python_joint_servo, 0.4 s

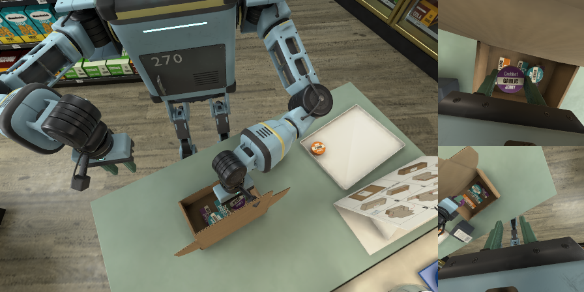R joints 101 36 -73 101 -84 107 -114, 442 -169 1159, 0 1 -100, 0 -100 -1, 35. L joints 70 22 -74 89 -127 92 -96, 494 105 909, 17 7 -98, 38 -93 0, 54. Torso joints 512. Base. Camera 709 73 1703, -47 0 -88, 12 99 -7
right.servo_j([1.763, 0.631, -1.282, 1.760, -1.475, 1.864, -1.993])
right.gripper.move(0.035)
left.servo_j([1.228, 0.386, -1.296, 1.554, -2.211, 1.611, -1.672])
left.gripper.move(0.054)
torso.move(0.512)
base.move(0.000, 0.000, 0.000)

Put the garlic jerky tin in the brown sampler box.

left.servo_j([1.188, 0.375, -1.326, 1.500, -2.247, 1.541, -1.685])
left.gripper.move(0.051)
